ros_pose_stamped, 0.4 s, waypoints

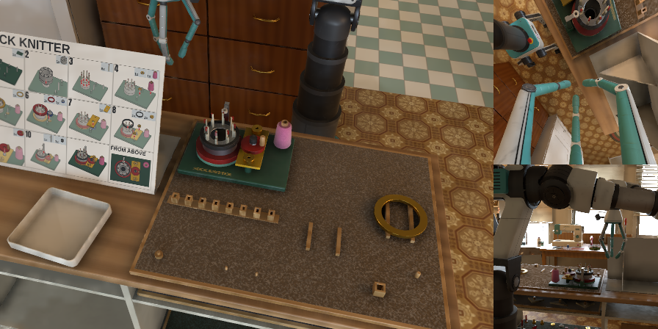R 365 -351 994, 0 0 -100, 59 -81 0, 30, tips 0 -19 200, 19 12 200, -19 11 200. Base. Camera 1214 7 1583, -68 -13 -72, -23 97 4
pose: {position: {x: 0.3653, y: -0.3510, z: 0.9935}, orientation: {x: 0.952, y: 0.308, z: -0.001, w: 0.001}}
gripper: {position: 0.0297}
thumb: {thumb_x: 0.0000, thumb_y: -0.0189, thumb_z: 0.1998}
index: {index_x: 0.0195, index_y: 0.0115, index_z: 0.1998}
middle: {middle_x: -0.0191, middle_y: 0.0112, middle_z: 0.1998}
base: {forward: 0.0000, left: 0.0000, turn_left: 0.000}

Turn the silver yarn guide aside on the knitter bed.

pose: {position: {x: 0.3673, y: -0.3430, z: 0.9950}, orientation: {x: 0.736, y: 0.677, z: 0.000, w: 0.000}}
gripper: {position: 0.0229}
thumb: {thumb_x: 0.0000, thumb_y: -0.0187, thumb_z: 0.1996}
index: {index_x: 0.0161, index_y: 0.0090, index_z: 0.1996}
middle: {middle_x: -0.0158, middle_y: 0.0088, middle_z: 0.1996}
base: {forward: 0.0000, left: 0.0001, turn_left: 0.000}
